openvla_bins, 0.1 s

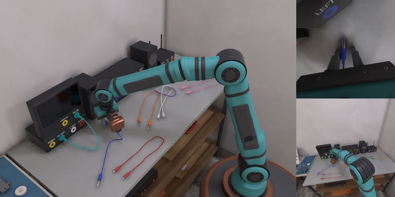R -209 125 1405, -6 72 70, 84 -33 42, 29. Camera 955, -2 -80 -60

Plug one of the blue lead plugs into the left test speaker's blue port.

129 121 121 129 131 132 68
